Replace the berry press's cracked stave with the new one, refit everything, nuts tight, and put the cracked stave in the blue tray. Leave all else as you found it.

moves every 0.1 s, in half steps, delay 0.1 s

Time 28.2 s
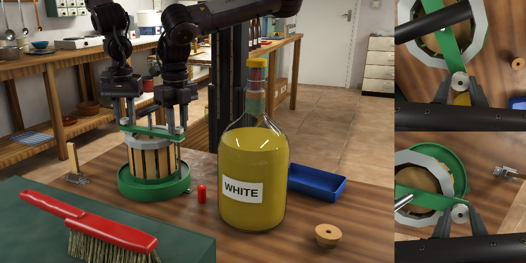C520 R445582489500600500400500501029e412475544 L485582467500600500572500570029e556496482

R501498502500390500500 L501498504500388500500
R501498502500388500500 L500498503500390500500e494512512
R501498502500388500500 L500498503500390500500e494506505
R501498502500390500500 L500498503500388500500e494502502
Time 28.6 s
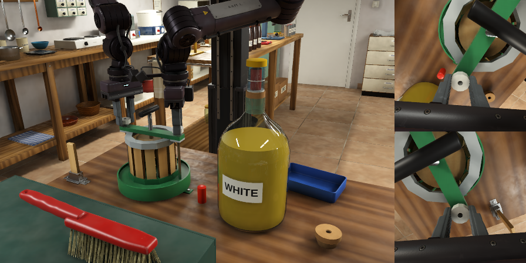C520 R445582489500600500442500419029e414467539 L485582467500600500485500599029e556500486

R501498502500390500500 L500498503500388500500e494502502
R501498502500388500500 L500498503500388500500
R501498502500396500511 L500498503500396500511
R501498502500436500500 L500498503500436500500
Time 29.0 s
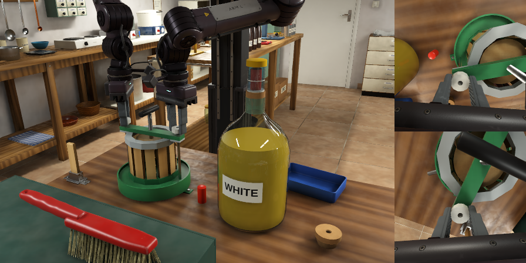C520 R445582489500600500511500401029e416461536 L485582467500600500422500563029e555502487

R501498502500478500500 L500498503500478500500
hold
hold
hold
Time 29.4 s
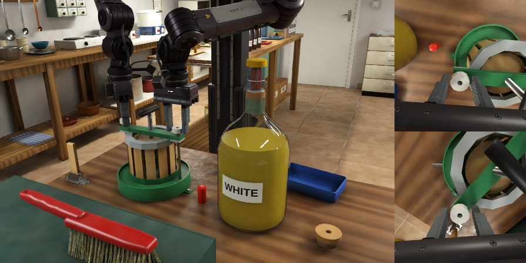C520 R445582488500600500529500404040e418459534 L485582468500600500412500547040e555503488

hold
hold
R501498504500546500500 L501498502500546500500
R501498504500594500500 L501498502500594500500
R500500503500610500500 L501498502498610501500
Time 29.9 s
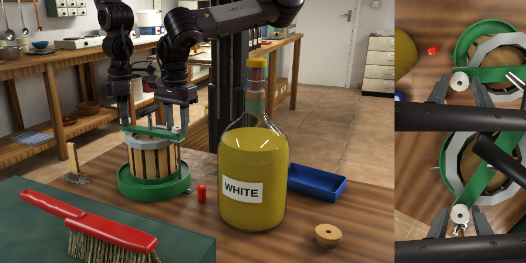C520 R445582489500600500505500400040e417460535 L485582467500600500426500567040e555503487

R500500503500610500500 L501498502500610500500
R500498503500612500500 L502500503500610500500
R501498502500612500500 L501498502500612500500
R501498502500610500500 L501498502500612500500
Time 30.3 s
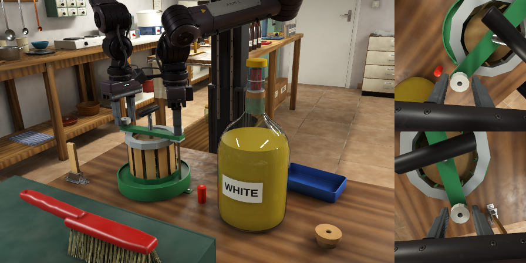C520 R445582489500600500429500430040e414468539 L485582468500600500501500600040e555498484

R502498503500610500500e498528514 L501498502500612500500
R500500503500612500500 L502498503500612500500
R500500503500612500500 L501498502500610500500
R501498502500610500500 L501498502500610500500
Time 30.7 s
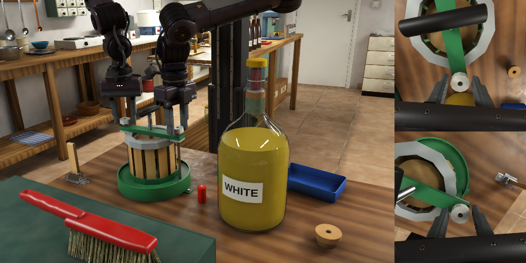C520 R445582489500600500400500507040e412474543 L485582467501600500576500565040e555493480

R501498502500610500500 L500498503500612500500e490470483
R502500503500612500500 L502498503500612500500
R502500503500612500500 L501498502500610500500
R501498502500610500500 L501498502501610502500
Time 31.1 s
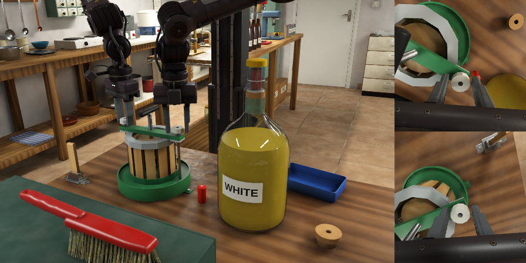C520 R445582489501600500439501579040e412481547 L485582467501600500599499487040e553487476

R501498502501610502500e509520506 L500498503501612502500
R501498502501612502500 L501498502500612500500
R503498500500612500500 L501498502500612500500
R500498503500610500500 L501498502500610500500
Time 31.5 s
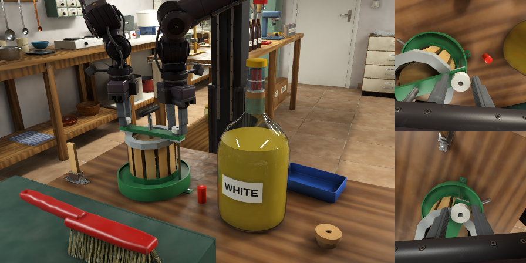C520 R445582488500600500519500598040e413486550 L485582467500600500556500417040e552482474

R500498503500610500500 L502498503500610500500
R501500504500612500500 L501498504498612501500
R502500503500612500500 L501498502500612500500
R501498502500612500500 L501498502500610500500
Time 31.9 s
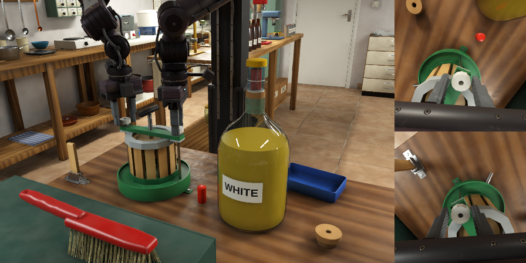C520 R445582489500600500586500551040e415492553 L485582468500600499475499403040e549476472

R501498502500612500500 L501498502501610502500
R501498502500610500500e514516502 L501498502500612500500
R501498502500602500479 L501498502500604500479
R501498502500564500500 L501498502500564500500
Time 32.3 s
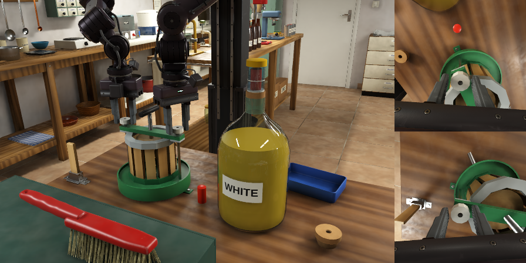C520 R445582488500600500596500470040e418497556 L485582467500600500411500454040e546469470

L501498502500522500500
hold
R502498503501500502500
hold
